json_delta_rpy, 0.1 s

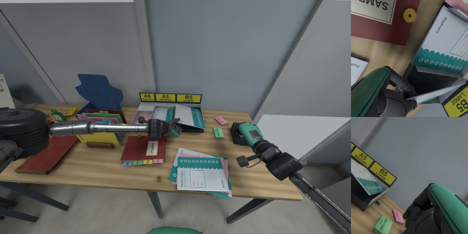R 481 -242 995, 62 10 -78, 77 13 63, 0, tips 21 44 80, 17 48 124, 6 44 74, -10 40 66, -22 38 59. L 578 16 971, 87 -49 -4, 6 1 100, 0, tips 15 -40 124, 23 -53 126, 6 -55 124, -10 -43 56, -22 -42 51. Base. Head 3 38. Camera 105 4 1403, 76 4 -65, 5 -100 0

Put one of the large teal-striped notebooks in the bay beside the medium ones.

{"left": {"rotation": {"roll": -0.4, "pitch": 0.1, "yaw": -1.1}}}
